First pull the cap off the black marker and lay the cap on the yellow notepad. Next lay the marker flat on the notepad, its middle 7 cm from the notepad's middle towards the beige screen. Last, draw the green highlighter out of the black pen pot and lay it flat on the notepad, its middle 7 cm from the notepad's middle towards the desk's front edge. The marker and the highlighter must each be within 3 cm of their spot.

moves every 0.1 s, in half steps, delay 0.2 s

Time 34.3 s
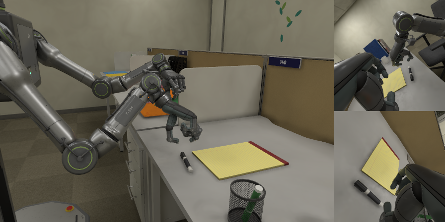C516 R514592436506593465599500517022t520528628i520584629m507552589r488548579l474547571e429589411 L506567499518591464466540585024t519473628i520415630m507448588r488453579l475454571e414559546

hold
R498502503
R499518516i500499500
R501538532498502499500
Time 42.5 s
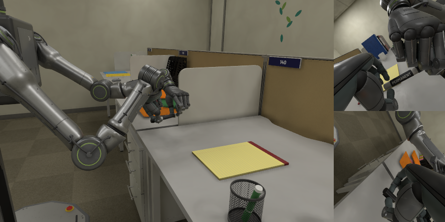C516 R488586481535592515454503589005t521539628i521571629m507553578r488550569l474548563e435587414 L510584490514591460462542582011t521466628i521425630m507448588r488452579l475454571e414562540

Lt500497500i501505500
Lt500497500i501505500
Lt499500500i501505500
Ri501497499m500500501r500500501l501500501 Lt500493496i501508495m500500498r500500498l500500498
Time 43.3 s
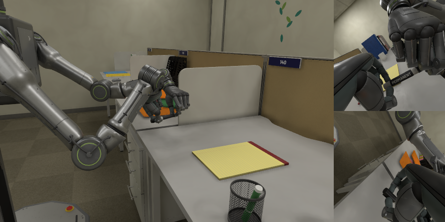C516 R488586481535592515454503589005t521539628i522570629m507553579r488550570l475548564e435587414 L510584490514591461462542582002t521461627i522434629m507448585r488452576l475454569e414562540

R483500493t501514493i502488494l500501499 Li504521487m500500496r500500497l500499497
R478500490t502517492i502486493 Lm500500496r500500497l500500497
R467502485t503519490i503484491m500500499l500500499
R462500482t503517491i503487493l500500499 Lt502478488m500500497r500499497l500499497
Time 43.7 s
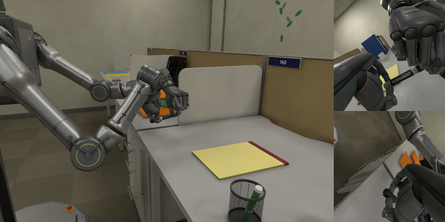C516 R486586480535592515454503589004t520539628i522569629m507554576r488551567l474550561e434588413 L509584490514591461462542582001t521460627i522434629m508448580r489452572l475452565e414562540

R456502480t502513493i502490495m500500499r500501499 Lm500499497r500499497
R454502479t502512494i501491496
R465502484 Lm500499498r499499498l500499499
R479500491
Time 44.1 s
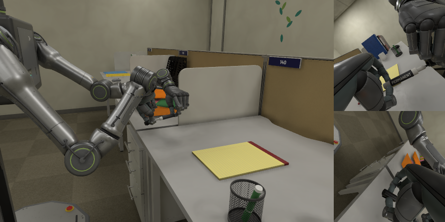C516 R480587477535592515454503589004t520539628i523569629m507554575r488551566l473550560e431590410 L510584490514591461462542582001t520459627i522433629m508447576r489451569l474452562e414562540

hold
Lt504478488r500498499
hold
hold
R510498473t503511494i502492496 Lt503480489i504520487
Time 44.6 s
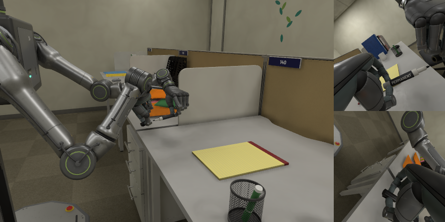C516 R477587475535592515454503589004t519539628i522569629m507554574r488552566l473550560e428592408 L510584490514591461462542582002t520459627i522433629m508447575r488450567l474451561e414562540

R525498444t502509495i501493497 Lt503483491i503518489
R546500413500504500500i501494498 Lt503485493i503516491
R566502400500510500500t502508496i501495498 Lt503486494i503514492
R590508411502522501500t502507496i501496498 Lt502487494i502513492
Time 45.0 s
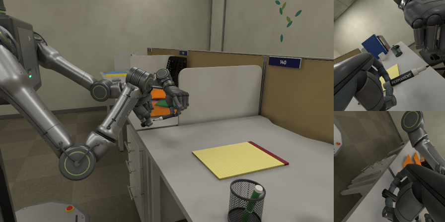C516 R479587472535592515454503589004t520539628i522569629m507554574r488552566l473550560e429590404 L510584490514591460462542582002t520460627i523433629m508447575r488449567l474451561e414562540

R611514430502534501500 Lt502487494i503513493
R624518450502542501500 Lt502488495i503512494
R632520460500546500500t501509496i500494498 Li501512493
R632520463500548500500t502510495i501493497
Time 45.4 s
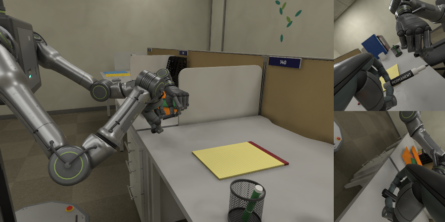C516 R492588457535593512463502593004t520539628i522569629m507554574r488552566l473550560e433583386 L510584490514591461462542582002t521460627i523433630m508447575r488449567l474451561e414562540

R633520466501548498500t502511495i501492497 Lt503489495
R635520467501548498500t502512494i502491496 Li502511494
R635520467501548498500t502513493
R635522467499550497500
